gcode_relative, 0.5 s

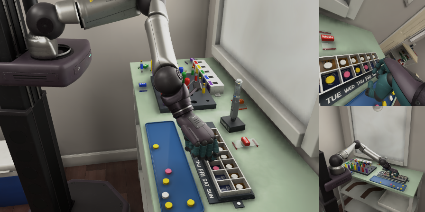R 558 -265 42, -1 -9 -100, 78 -63 5, 13, tips 17 27 106, 17 67 108, 7 43 74, -10 41 64, -21 39 59. Base. Camera 494 -868 571, -7 86 -51, 100 8 -1

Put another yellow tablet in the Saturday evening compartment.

G91 G1 X-70.6 Y-48.9 Z-28.7 A7.7 B-7.8 C-21.5 S13.0
M100 (ring) 0.0 -0.1 1.4
